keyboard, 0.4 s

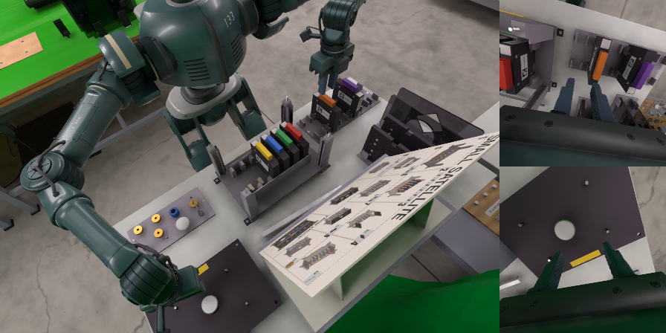R -217 651 77, 0 100 0, -94 0 -34, 62. L 162 565 610, -1 100 -1, 82 1 58, 27. Base. Camera 763, -9 84 53, 99 11 0

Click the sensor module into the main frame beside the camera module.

L> d76 f23 w69
